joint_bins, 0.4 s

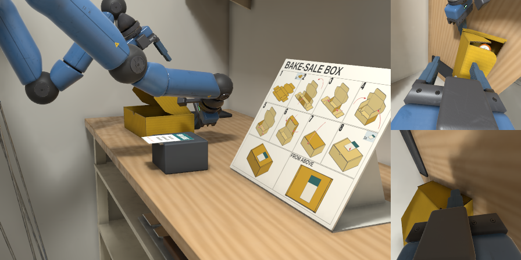R joints -9 40 42 51 -73 4, 663 49 893, 8 76 -64, -7 -64 -77, 0. L joints -15 17 127 -5 -107 -84, 557 107 1086, 59 -7 -80, -80 8 -59, 75. Torso joints 705. Base. Camera -134 -1301 1196, 50 84 -20, 86 -51 -1

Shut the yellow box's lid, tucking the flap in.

128 129 127 128 128 128 1 130 121 103 134 125 130 204 128 128 128 128
